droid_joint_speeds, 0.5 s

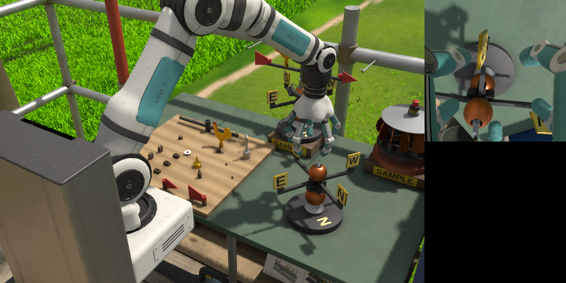R joints 20 30 95 0 55 61, 595 -196 199, 0 0 -100, 15 -99 0, 89, tips 0 -53 146, 50 -16 146, 31 43 147, -31 42 147, -50 -16 146. Torso joints 652. Base. Camera -421 -590 901, 68 49 -54, 56 -83 -5

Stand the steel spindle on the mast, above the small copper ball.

[0.00, 0.05, 0.02, 0.00, -0.07, 0.00, 0.43, 0.000, 0.000, 0.000, 0.000, 0.000, 0.000, 0.000, 0.000, 0.000, 0.000, 0.000, 0.000, 0.000, 0.000, 0.000, 0.000, 0.000, 0.000, 0.000]
